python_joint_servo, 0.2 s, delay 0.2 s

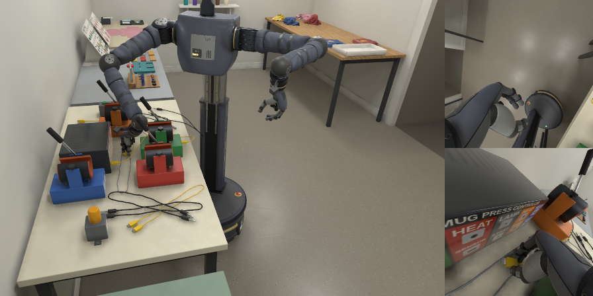R joints 70 31 -120 82 -107 86 9, 436 -292 819, 9 -6 -99, -57 -82 0, 11, tips 14 28 126, 25 54 127, 6 53 125, -10 41 64, -22 39 58. L joints 103 70 -104 96 -77 101 -66, 441 372 1133, -23 -63 -74, 14 -78 62, 27, tips 15 -26 124, 24 -68 126, 6 -68 125, -10 -40 66, -22 -39 60. Torso joints 829. Base. Camera 1679 507 1711, -83 -21 -52, -26 96 4
right.servo_j([1.224, 0.542, -2.102, 1.439, -1.866, 1.499, 0.162])
right.gripper.move(0.011)
right.move_thumb(0.014, 0.028, 0.126)
right.move_index(0.025, 0.054, 0.127)
right.move_middle(0.006, 0.053, 0.125)
right.move_ring(-0.010, 0.041, 0.064)
right.move_little(-0.022, 0.039, 0.058)
left.servo_j([1.802, 1.225, -1.814, 1.680, -1.344, 1.769, -1.149])
left.gripper.move(0.027)
left.move_thumb(0.015, -0.026, 0.124)
left.move_index(0.024, -0.068, 0.126)
left.move_middle(0.006, -0.068, 0.125)
left.move_ring(-0.010, -0.040, 0.066)
left.move_little(-0.022, -0.039, 0.060)
torso.move(0.829)
base.move(0.000, 0.000, 0.000)

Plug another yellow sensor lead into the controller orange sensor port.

right.servo_j([1.209, 0.530, -2.100, 1.407, -1.860, 1.491, 0.145])
right.gripper.move(0.000)
right.move_thumb(0.015, 0.032, 0.125)
right.move_index(0.025, 0.056, 0.127)
right.move_middle(0.007, 0.058, 0.126)
right.move_ring(-0.010, 0.040, 0.065)
right.move_little(-0.021, 0.039, 0.059)
left.servo_j([1.802, 1.220, -1.814, 1.675, -1.343, 1.769, -1.149])
left.move_index(0.023, -0.068, 0.126)
left.move_middle(0.006, -0.069, 0.126)
left.move_little(-0.021, -0.039, 0.060)
